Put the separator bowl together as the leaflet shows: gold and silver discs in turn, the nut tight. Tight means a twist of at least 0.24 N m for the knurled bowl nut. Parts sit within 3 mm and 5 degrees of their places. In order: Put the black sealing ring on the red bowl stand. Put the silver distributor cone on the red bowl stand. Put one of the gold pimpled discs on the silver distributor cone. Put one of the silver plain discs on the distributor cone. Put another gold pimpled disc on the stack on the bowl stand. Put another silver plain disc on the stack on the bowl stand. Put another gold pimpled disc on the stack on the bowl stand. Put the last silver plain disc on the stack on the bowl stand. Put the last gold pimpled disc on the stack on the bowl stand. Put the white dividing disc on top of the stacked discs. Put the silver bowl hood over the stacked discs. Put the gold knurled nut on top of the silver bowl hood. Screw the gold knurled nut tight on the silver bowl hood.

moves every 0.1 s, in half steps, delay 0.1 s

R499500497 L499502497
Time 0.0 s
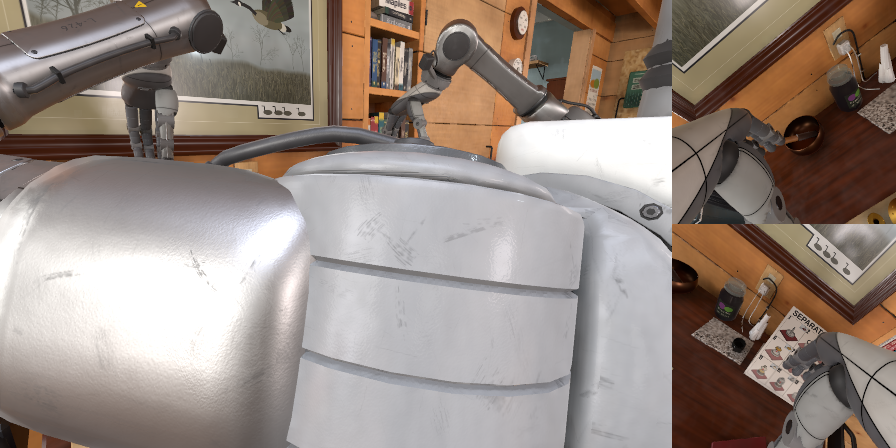C515 R540505450500600500438500578104t509490633i525612635m507613635r489613631e630500437 L428506391500600500562500422104t509510633i525388635m507387635r489387631e414505301

hold
Rr500489501
R502502497r499455493 L502500497
Ri501500500r499437468 L502500497
Rr500445443
Rr501474449
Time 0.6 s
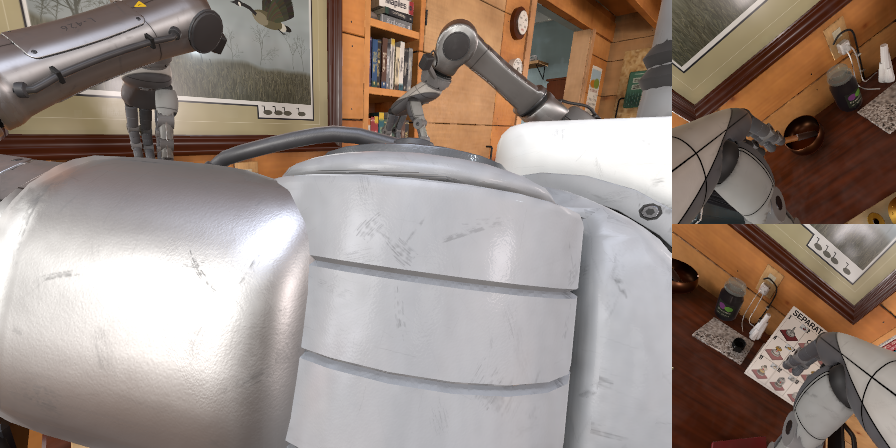C515 R540505450500600500438500578104t509490633i525612635m507613635r488557613e630500437 L428506391500600500562500422104t509510633i525388635m507387635r489387631e414505301

hold
hold
Rr500500497
hold
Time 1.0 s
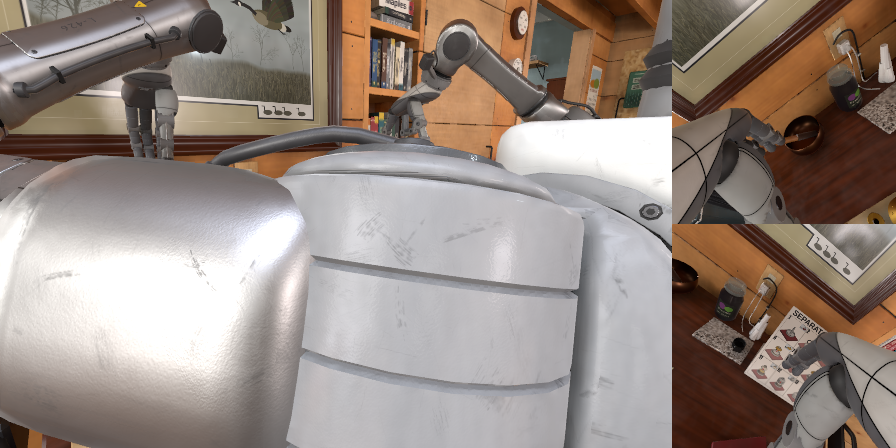C515 R540505450500600500438500578104t509490633i526612635m507613635r489543572e630500437 L428506391500600500562500422104t509510633i525388635m507387635r489387631e414505302

L499498497
Re496496502 L499494497e502490504
Re499492502 L501490498e502486504
Re500490500 L502486497e500482504
Re502490501 L502484497e502482504
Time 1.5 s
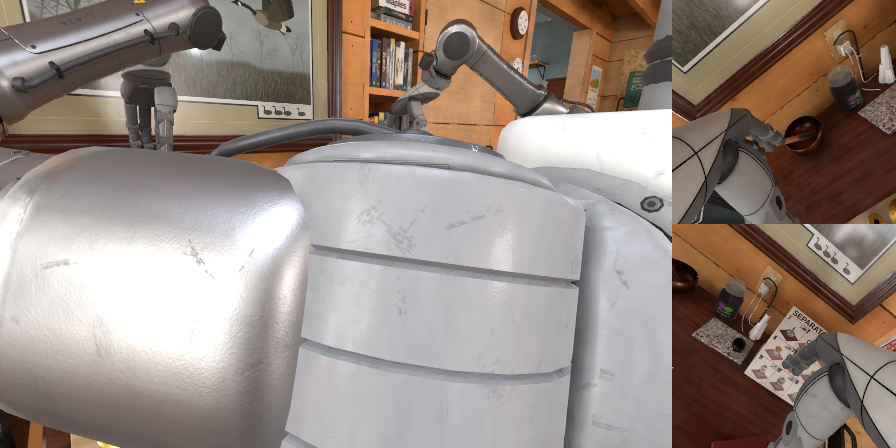C515 R540505450500600500438500578104t509490633i526612635m507613635r489543571e631499437 L428504391500600500562500422104t509510633i525388635m507387635r489387631e414503302

Re502488501 L499482497e501478503
R501504498e502486501 L499478497e502474504
Re504484500 L499474497e502470504
Re504482500 L502472497e502468504
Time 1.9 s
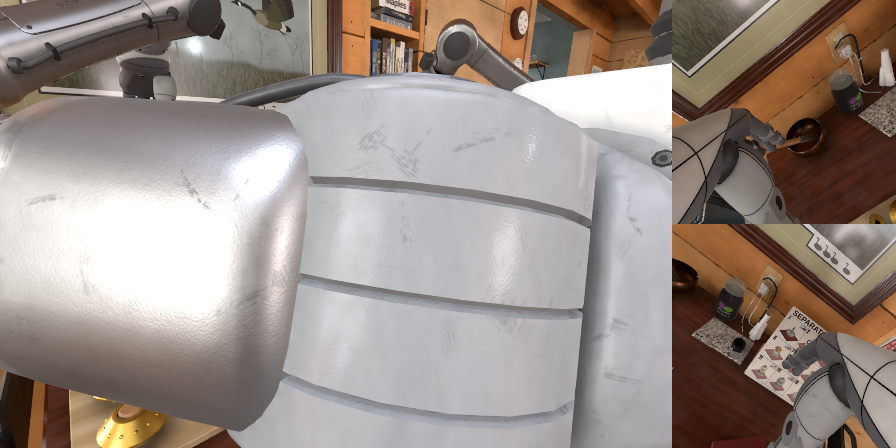C515 R540505450500600500438500578104t509490633i526612635m507613635r489543571e632496437 L428500391500600500562500422104t509510633i525388635m507387635r489387631e414498301

Re504480500 L501468498e501466506
Re504478500 L501466498e501462506
R499502497e506476499 L499466497e501460503
Re506476499 L500462496e501458503
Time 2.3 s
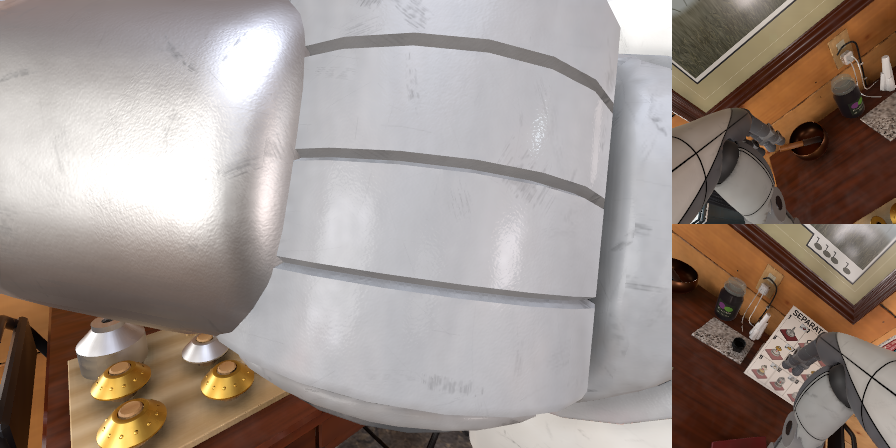C515 R540505450500600500438500578104t509490633i526612635m507613635r489543571e635492436 L428493391500600500562500422104t509510633i525388635m507387635r489387631e414491302

Re506476499 L500458496e501456506
Re507474500 L501456498e501454506
Re508472498 L501458498e501452503
Re508470498 L499456497e502452504
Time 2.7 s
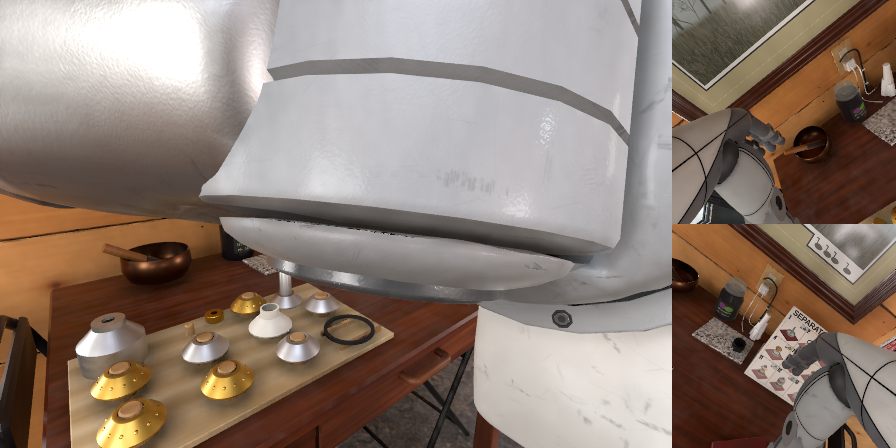C515 R540505450500600500438500578104t509490633i526612635m507613635r489543571e637487435 L428484391500600500562500422104t509510633i525388635m507387635r489387631e414482302

Re506474499 L500454496e503454507
Re503476499 L500452496e503454507
Re503478499 L501454498e503454507
Re503478499 L499462497e501458506
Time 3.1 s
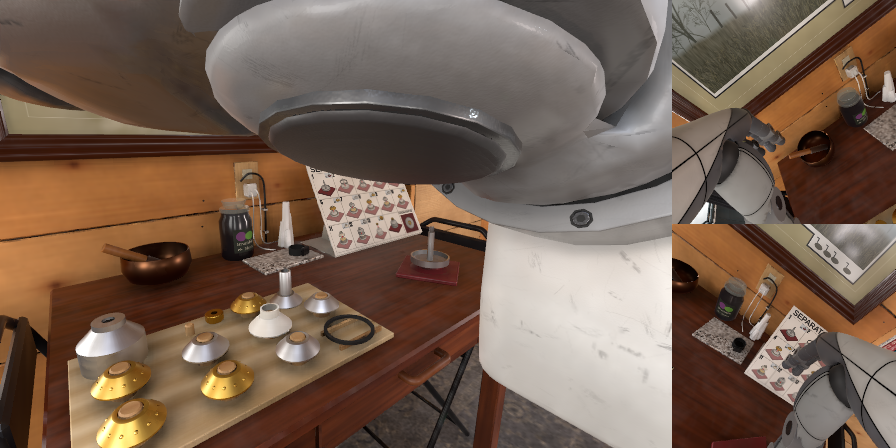C515 R540505450500600500438500578104t509490633i526612635m507613635r489543571e639481435 L428475391500600500562500422104t509510633i525388635m507387635r489387631e415473302

Re503476499 L499460497e501456506
Re503472499 L500454496e501452503
Re503472499 L502454497e502450504
Re503476499 L502460497e501456506
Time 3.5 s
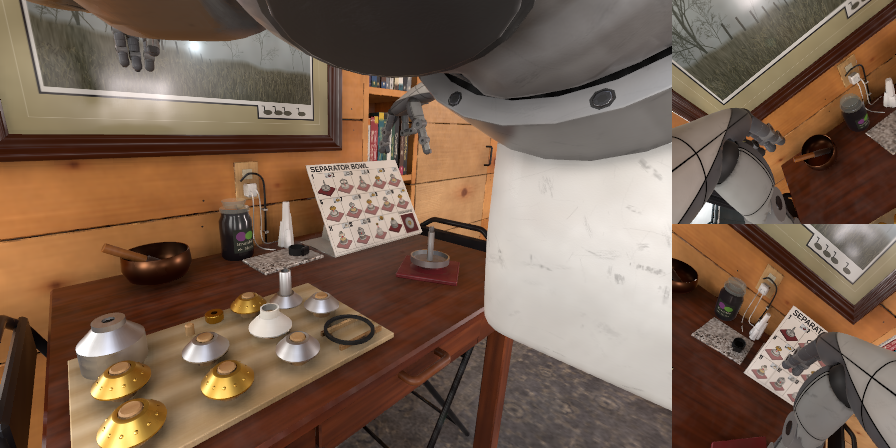C515 R540505450500600500438500578104t509490633i526612635m507613635r489543571e641476434 L428466391500600500562500422104t509510633i525388635m507387635r489387631e414464302

Re503474499 L499460497e501458506
Re503472499 L499456497e501454503
Re501472498 L500456496e502452504
Re500478500 L502462497e502458504
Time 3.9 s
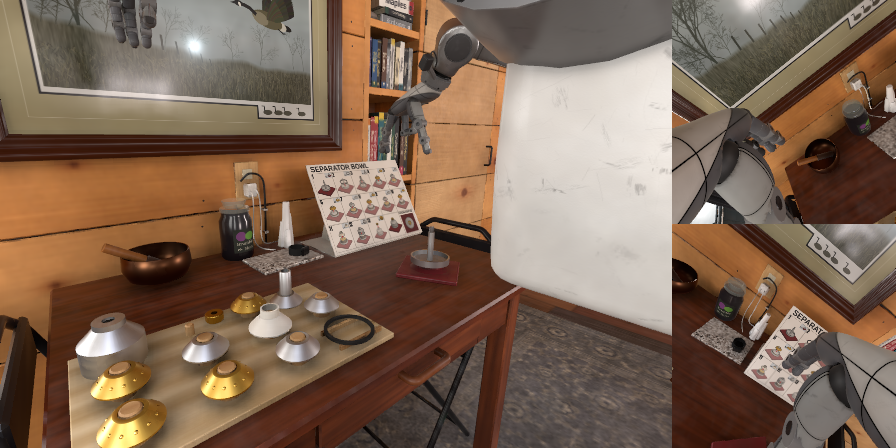C515 R540505450500600500438500578104t509490633i526612635m507613635r489543571e642471433 L428457391500600500562500422104t509510633i525388635m507387635r489387631e414455302

Re500482500 L499468497e501464506
Re500480500 L499466497e501462503
Re498476499 L500464496e501460503
Re498476499 L500466496e501458503
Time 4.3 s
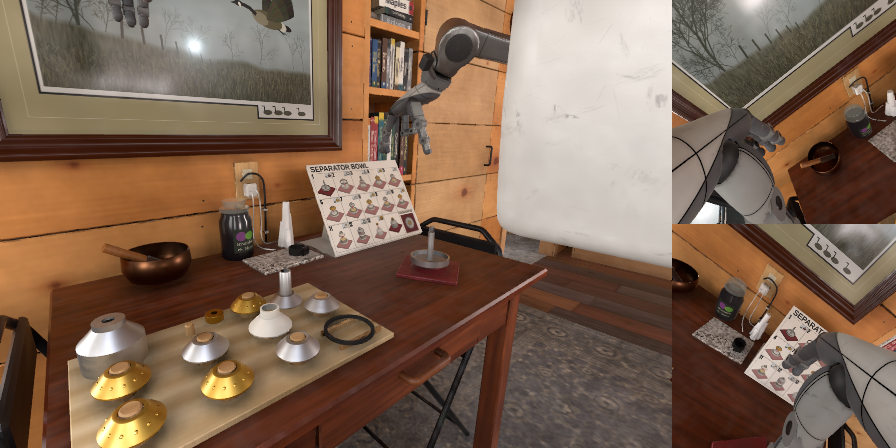C515 R540505450500600500438500578104t509490633i526612635m507613635r489543571e643466433 L428449391500600500562500422104t509510633i525388635m507387635r489387631e414448302

Re498476499 L502466497e501458503
R502500497e498478499 L499470497e501462503
Re497482501 L499472497e501468506
Re497486501 L499476497e501472506
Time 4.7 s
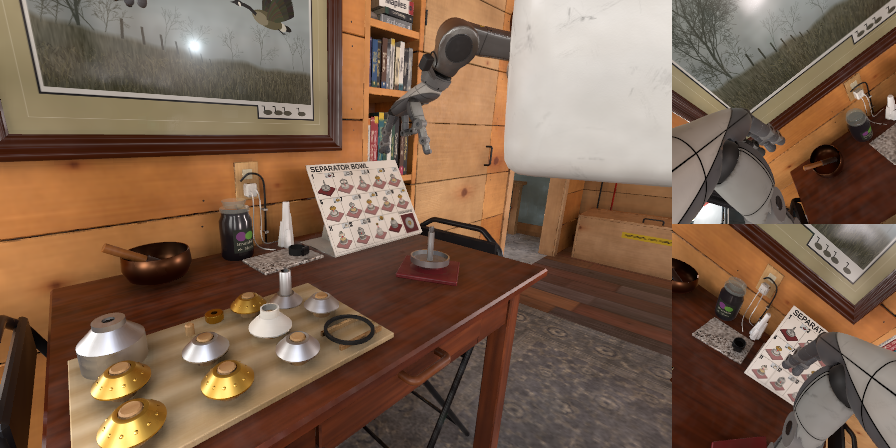C515 R540505450500600500438500578104t509490633i526612635m507613635r489543571e643462432 L428442391500600500562500422104t509510633i525388635m507387635r489387631e414440301

L500478496e503472507
Re496488502 L500480496e501476506
L500484496e503480507
L500486496e503482507
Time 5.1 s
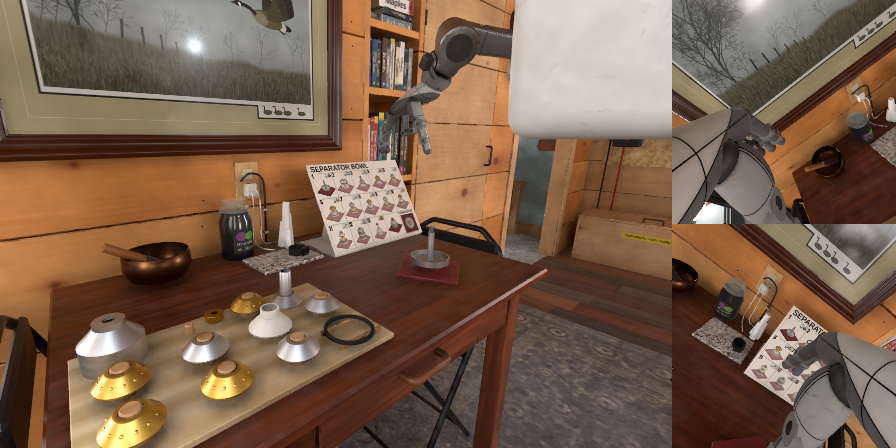C515 R540505450500600500438500578104t509490633i526612635m507613635r489543571e644460432 L428438391500600500562500422104t509510633i525388635m507387635r489387631e414436301

L499492497
L499494497
hold
hold
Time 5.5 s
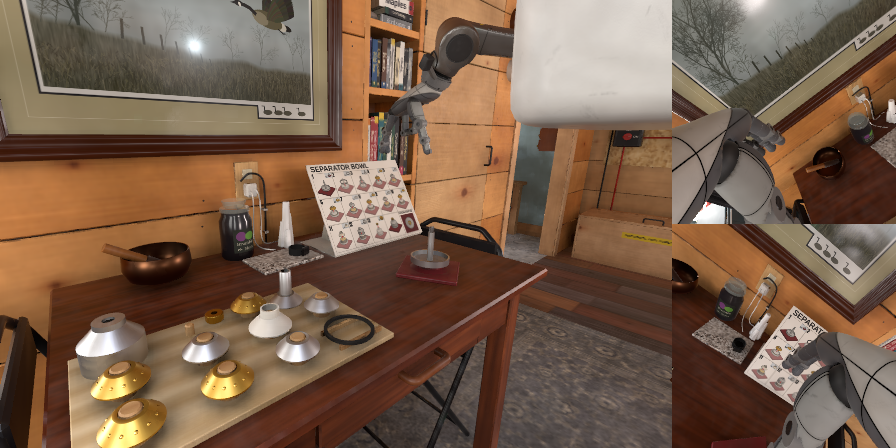C515 R540505450500600500438500578104t509490633i526612635m507613635r489543571e644459432 L428436391500600500562500422104t509510633i525388635m507387635r489387631e414435301

hold
R499500494
R497504486496500502500
R492510469488498504500e496500502
R486518451478498508500e492502502
